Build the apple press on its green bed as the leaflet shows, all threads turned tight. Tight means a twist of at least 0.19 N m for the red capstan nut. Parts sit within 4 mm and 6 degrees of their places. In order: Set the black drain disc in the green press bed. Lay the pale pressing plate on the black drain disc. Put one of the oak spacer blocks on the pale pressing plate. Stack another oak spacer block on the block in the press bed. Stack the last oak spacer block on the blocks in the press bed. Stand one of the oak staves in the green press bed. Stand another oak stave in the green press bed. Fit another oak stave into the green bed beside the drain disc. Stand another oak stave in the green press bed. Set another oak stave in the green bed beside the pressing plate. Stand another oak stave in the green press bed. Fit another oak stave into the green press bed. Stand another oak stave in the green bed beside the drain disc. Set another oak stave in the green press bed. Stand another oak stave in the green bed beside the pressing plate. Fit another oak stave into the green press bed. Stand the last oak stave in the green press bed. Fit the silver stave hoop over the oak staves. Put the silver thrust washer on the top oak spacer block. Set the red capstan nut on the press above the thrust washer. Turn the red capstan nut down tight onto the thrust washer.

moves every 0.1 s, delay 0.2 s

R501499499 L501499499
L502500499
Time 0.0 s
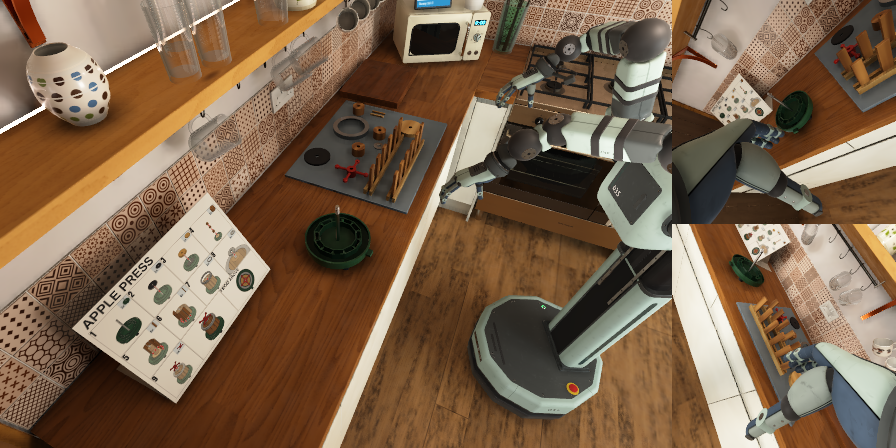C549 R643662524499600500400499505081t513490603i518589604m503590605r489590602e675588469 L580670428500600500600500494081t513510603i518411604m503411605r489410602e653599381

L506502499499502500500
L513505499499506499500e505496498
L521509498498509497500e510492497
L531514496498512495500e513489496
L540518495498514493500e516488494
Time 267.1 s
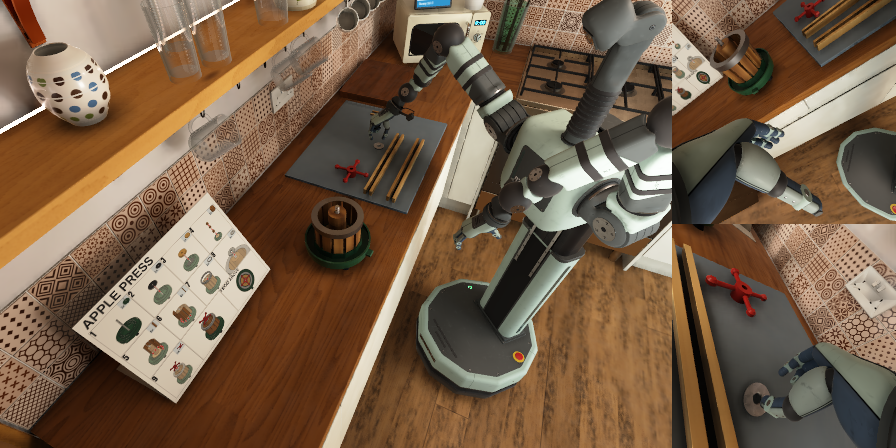C549 R537717558495600493401495491021t513516604i512562605m506537562r491534555e583615537 L592691409539592508591463482081t513510603i518411604m503411605r489410602e640584383

Rt500486501i500516501
Rt500478500i500522499
Rt500478498i501520497
hold
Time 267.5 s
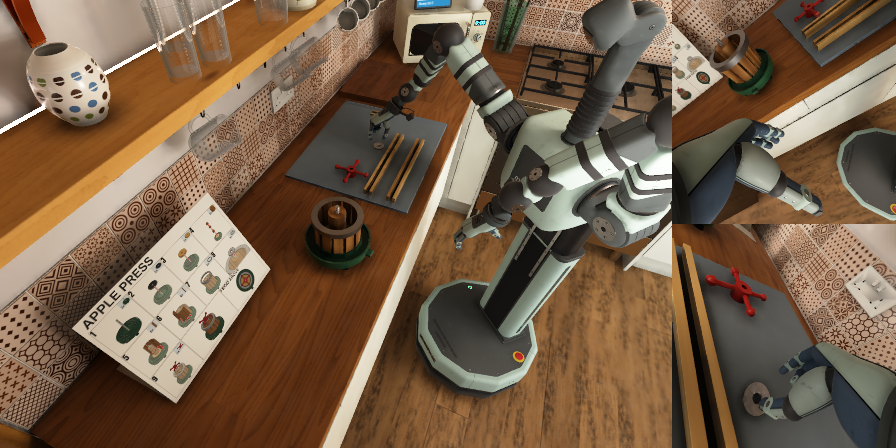C549 R537717558495600493401495491034t512508606i512573607m506537562r491534555e583615537 L592691409539592508591463482081t513510603i518411604m503411605r489410602e640584383

hold
hold
hold
hold
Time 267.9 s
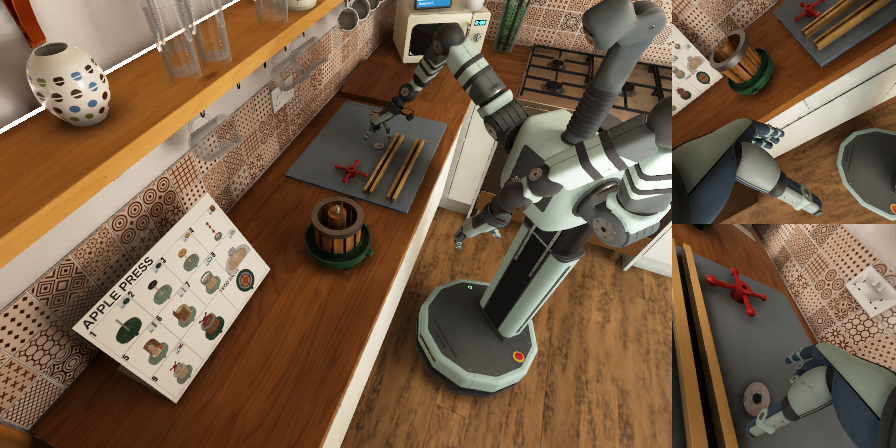C549 R537717558495600493401495491061t512490603i513589604m506537562r491534555e583615537 L592691409539592508591463482081t513510603i518411604m503411605r489410602e640584383

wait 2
Ri499497501
Rt500504501i499490498
Rt500507501i500487494
Rt500509499i500487490
Rt500510493i500495494
Rt500511488i500496494
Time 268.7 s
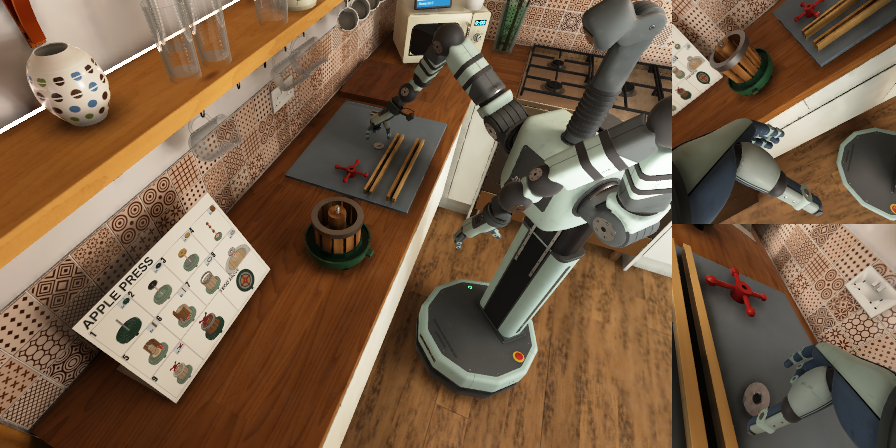C549 R537717558495600493401495491047t513496604i513575599m506537562r491534555e583615537 L592691409539592508591463482081t513510603i518411604m503411605r489410602e640584383

Rt500510494i500498500
Rt500498501i500500499
Rt500499499i500499498
Rt500502498i500497499
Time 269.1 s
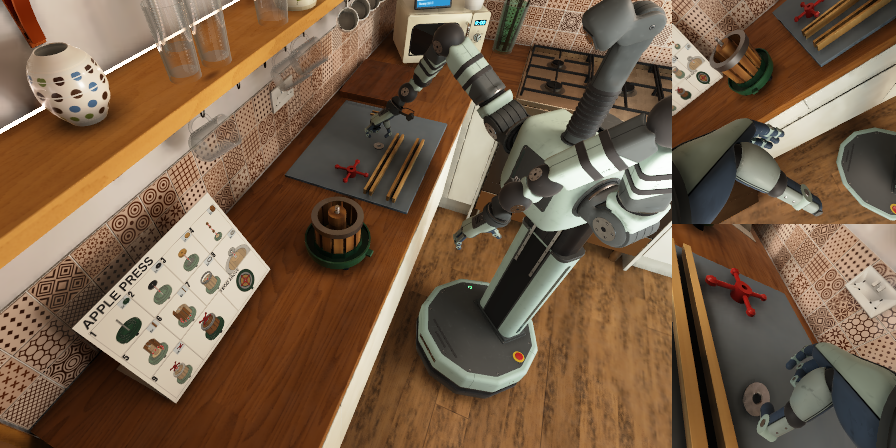C549 R537717558495600493401495491037t513505598i513571594m506537562r491534555e583615537 L592691409539592508591463482081t513510603i518411604m503411605r489410602e640584383

Rt500513496i501490499m500500498r500500498
Rt500500498i500500499m499500500r501500500
Rt500499499i500501499
Rt500496497i500503498m500500501r500500501
Ri500503500
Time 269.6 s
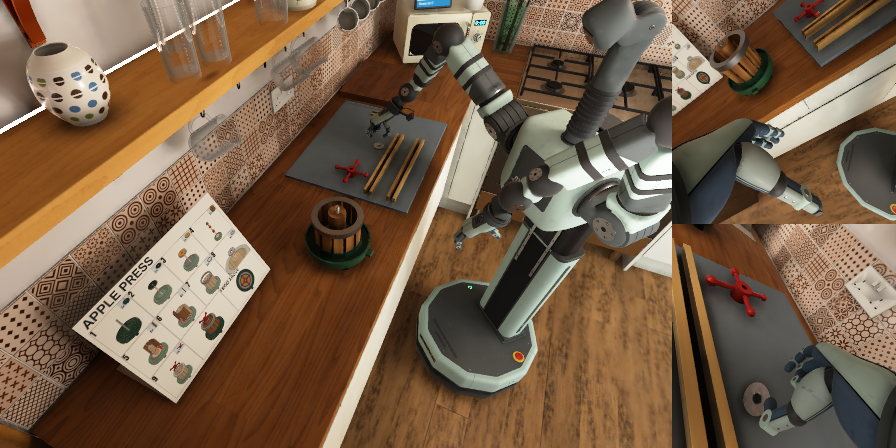C549 R537717558495600493401495491030t513509594i513568593m505537562r492534555e583615537 L592691409539592508591463482081t513510603i518411604m503411605r489410602e640584383

hold
hold
R503507500
R505519500
R505522500
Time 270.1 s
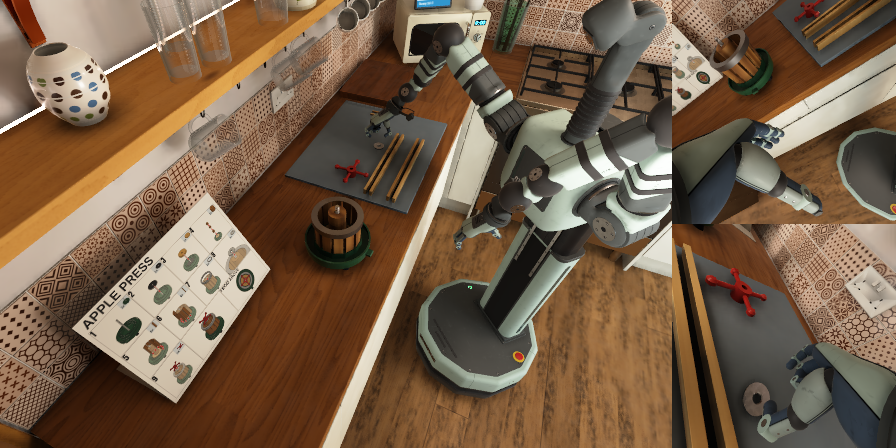C549 R538718558495600493401495491033t513508592i513571593m505537562r491534555e582615537 L592691409539592508591463482081t513510603i518411604m503411605r489410602e640584383

R504517500
R502510499
R502506499
R502503499
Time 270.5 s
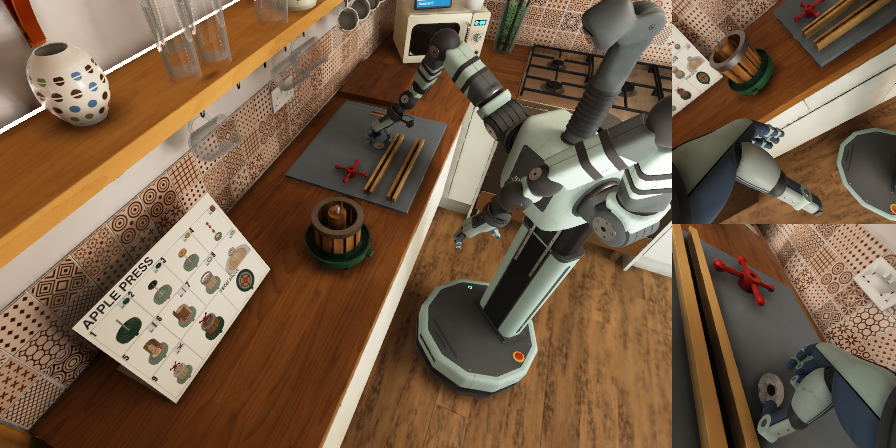C549 R539726558495600492401495491033t513508592i513571593m505537562r491534555e582621541 L592691409539592508591462482081t513510603i518411604m503411605r489410602e640584383

R502504499
R502506499
R502508500t501499501
R502506500
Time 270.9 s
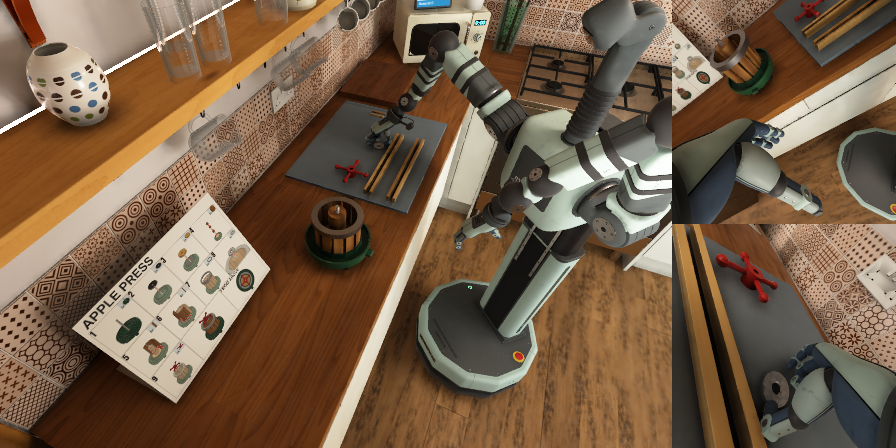C549 R539728558496600493401495491032t512509592i513571593m505537562r491534555e581622542 L592691409539592508591462482081t513510603i518411604m503411605r489410602e640584383

Rt501498501
hold
hold
Ri500499499
